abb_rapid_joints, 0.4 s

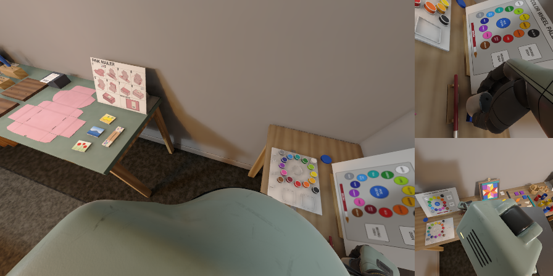R joints 73 8 124 18 -96 -46, 287 -443 88, -11 -24 -96, 92 -40 0, 36, tips 19 27 148, 31 82 150, 7 82 149, -13 50 69. Torso joints 576. Base. Camera 92 36 765, 49 29 -82, 51 -86 0
MoveAbsJ [72.6,7.9,124.4,18.5,-96.0,-46.1], vmax, fine, tool0;
g_MoveTo 36.4;
Set_thumb [18.7,26.8,148.4];
Set_index [31.1,82.2,150.2];
Set_middle [7.5,82.5,149.5];
Set_ring [-13.4,50.3,68.8];
Set_torso [576.3];
Set_base [0.0,0.0,0.0];

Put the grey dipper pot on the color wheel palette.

MoveAbsJ [54.3,4.9,128.0,8.6,-94.1,-33.7], vmax, fine, tool0;
g_MoveTo 21.5;
Set_thumb [22.7,54.8,140.4];
Set_index [28.9,65.9,145.3];
Set_middle [7.1,69.1,144.7];
Set_ring [-13.4,51.2,67.1];
Set_base [0.1,0.0,0.0];
